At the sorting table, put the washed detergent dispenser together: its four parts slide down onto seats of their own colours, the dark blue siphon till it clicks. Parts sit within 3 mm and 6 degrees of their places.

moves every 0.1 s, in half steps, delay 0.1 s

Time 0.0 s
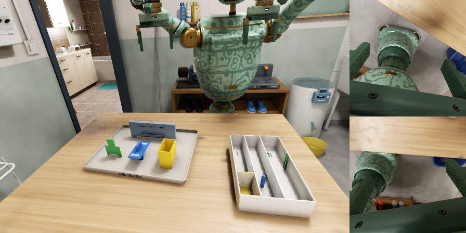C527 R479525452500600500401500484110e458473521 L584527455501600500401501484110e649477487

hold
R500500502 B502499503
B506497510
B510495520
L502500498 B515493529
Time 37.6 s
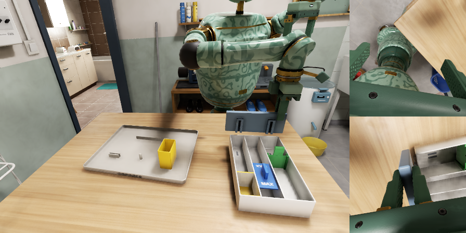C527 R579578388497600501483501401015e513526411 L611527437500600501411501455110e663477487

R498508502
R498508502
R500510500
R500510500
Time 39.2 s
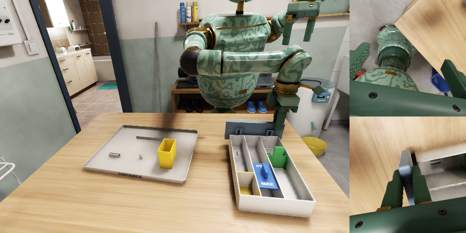C527 R579588388497600501484501401015e513532412 L611527437500600501411501455110e663477487

R498510502
R500508502
R500508502
R500508502
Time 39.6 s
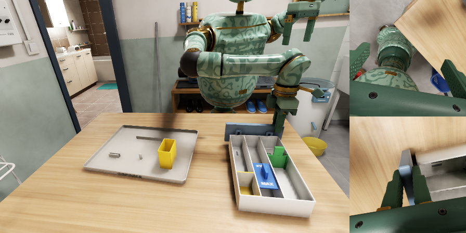C527 R579590388497600501484501401015e513533412 L611527437500600501411501455110e663477487

R500510502
R500510500
R498508500
R500506502
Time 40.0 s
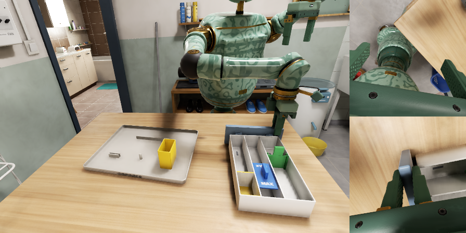C527 R579593388497600501483501401015e513534412 L611527437500600501411501455110e663477487

R500504502
hold
hold
R500498500
hold
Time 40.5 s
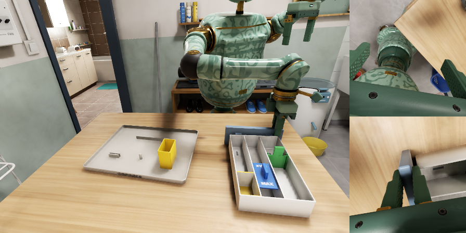C527 R579593388497600501483501401015e513535412 L611527437500600501411501455110e663477487

hold
hold
R500500502500500500513
hold
hold
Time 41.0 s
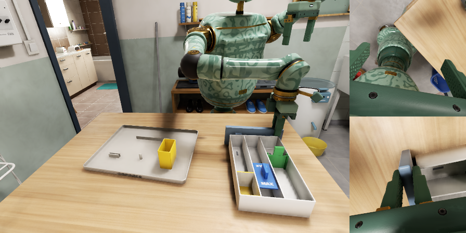C527 R580593388497600501483501401028e513535412 L611527437500600501411501455110e663477487

hold
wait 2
R498482502
R496462501
R488436498500496500500
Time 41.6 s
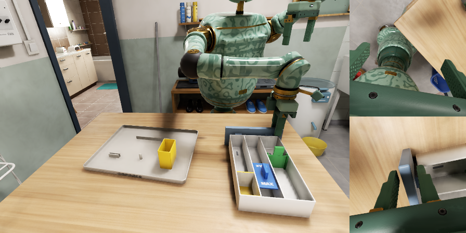C527 R579589388497600501483501401028e513533412 L611527437500600501411501455110e663477487

R473424496500488498506
R442442491499472494500
R413472485499458492505
R396494482501452492500
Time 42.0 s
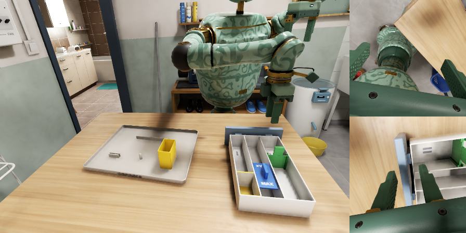C527 R571578387500600501498501400040e506528413 L612527437500600501411500455110e663477487

R394502482501452492505
R394504482503452491500
R394504482503450491506
R394504484503450493500
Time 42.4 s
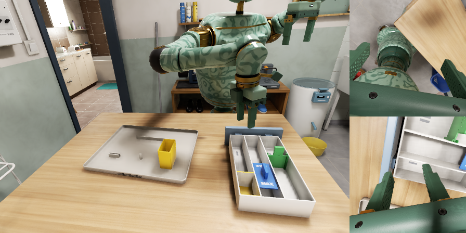C527 R548578383507600503534501406051e486530421 L611527437500600501411501455110e663477487

R394504484503450493505
R392504484505450493500
R392502484505450493505
R392502484505450495500
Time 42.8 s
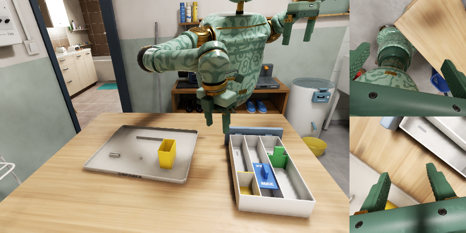C527 R524579380511599510566500425061e474530429 L611527437500600501411501455110e663477487

R394504484508452497505
R394504484508452497500
R399504485508454497503
R413502487506460497500
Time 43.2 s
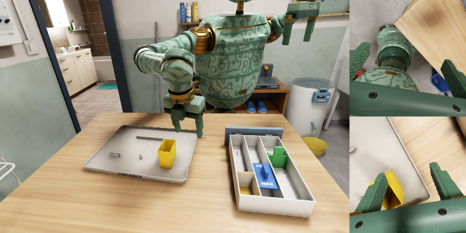C527 R501580376510597520589500453069e470530433 L611527437500600501411501455110e663477487

R430502491504468499500
R450502494504476501500
R469500497502484502500
R486500498
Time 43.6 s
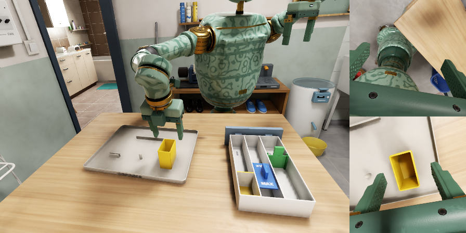C527 R488581375507596526596500474069e471530432 L611527437500600501411501455110e663477487

hold
hold
hold
hold
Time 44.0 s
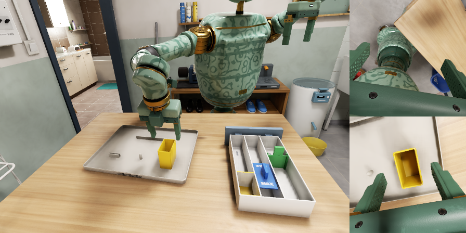C527 R486581374507596525597500475069e471530432 L611527437500600501411501455110e663477487

R500512502500500500497
R501526504500500500491
R501538506
R501540506500500500496
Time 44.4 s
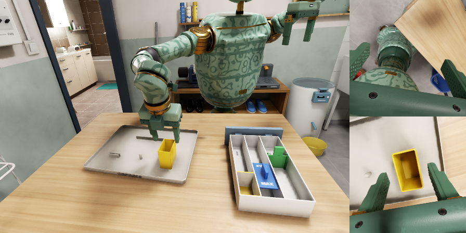C527 R486585375506596526597500475060e471531432 L611527437500600501411501455110e663477487

R503532504
R502520500
R500510500
hold
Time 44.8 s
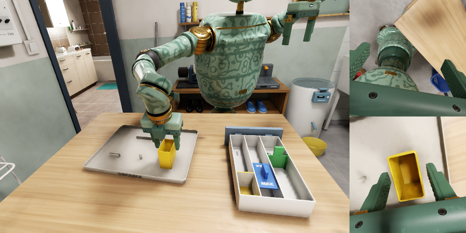C527 R487591375506596526597500475056e471534432 L611527437500600501411501455110e663477487

hold
R500498502500500500460
R500498502500500500460
R500498500500500500460
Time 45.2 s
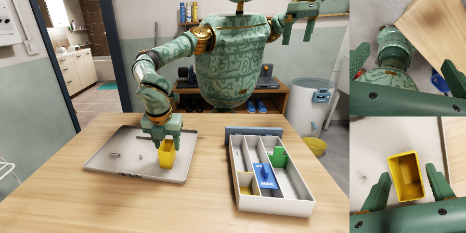C527 R487591375506596526597500475041e471534432 L611527437500600501411501455110e663477487

R500498500500500500490
R500498500500500500490
R500498502498500500490
hold
hold
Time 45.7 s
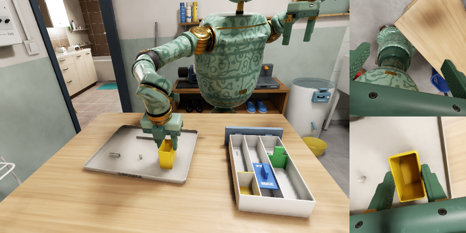C527 R487591375506596526597500475040e471534433 L611527437500600501411501455110e663477487

R500500500
hold
hold
R500480502
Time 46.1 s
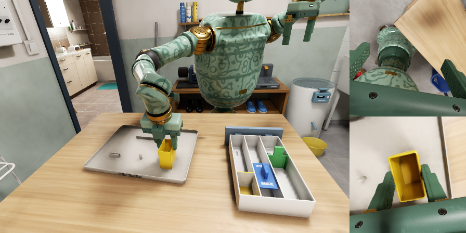C527 R487591375506597525597500475040e471534433 L611527437500600501411501455110e663477487

R500458500500500500500
R502430498500504500500
R508414497502512500500
R521422489502532500500
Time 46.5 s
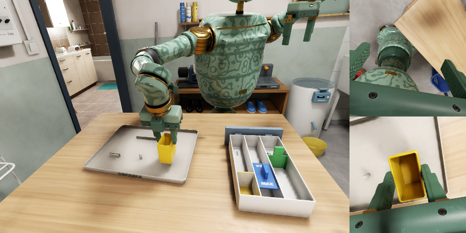C527 R487583375507597525597500474040e471531433 L611527437500600501411501455110e663477487

R535440478502552500500
R542464471500562500500
R542480471500564500500
R542490471500564500500
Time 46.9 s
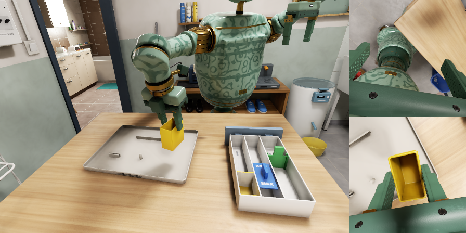C527 R493570371515596522583500444040e474527429 L611527437500600501411501455110e663477487

R540496471500564500500
R540498471498564498500
R540498470498564498500
R538498470500564500500e507496495
